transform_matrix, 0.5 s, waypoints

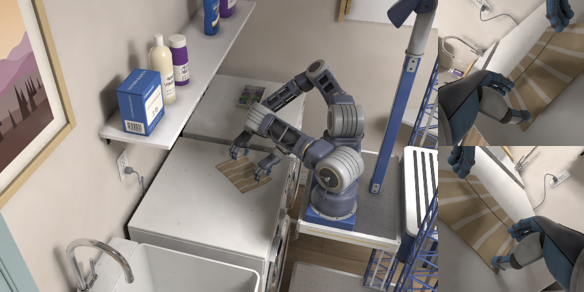R 628 -286 29, 5 15 -99, 58 80 16, 53, tips 13 6 104, 18 72 105, 3 72 105, -11 72 102. L 503 -185 29, 14 8 -99, -67 -73 -16, 53, tips 13 -7 104, 17 -72 105, 3 -72 105, -11 -73 102. Camera 259 1223 1377, 23 -73 -64, -96 -29 -1
right matrix: -0.816 0.576 0.052 0.628 0.576 0.803 0.154 -0.286 0.047 0.156 -0.987 0.029; gripper: 0.053; thumb: 0.013 0.006 0.104; index: 0.018 0.072 0.105; middle: 0.003 0.072 0.105; ring: -0.011 0.072 0.102
left matrix: 0.729 -0.670 0.140 0.503 -0.683 -0.725 0.083 -0.185 0.045 -0.156 -0.987 0.029; gripper: 0.053; thumb: 0.013 -0.007 0.104; index: 0.017 -0.072 0.105; middle: 0.003 -0.072 0.105; ring: -0.011 -0.073 0.102

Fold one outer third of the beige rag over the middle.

right matrix: -0.816 0.578 -0.033 0.627 0.577 0.816 0.037 -0.289 0.048 0.011 -0.999 0.011; thumb: 0.013 0.007 0.105; ring: -0.011 0.073 0.102
left matrix: 0.727 -0.686 0.039 0.500 -0.685 -0.728 -0.035 -0.186 0.052 -0.002 -0.999 0.011; gripper: 0.052; thumb: 0.013 -0.006 0.104; middle: 0.003 -0.072 0.106
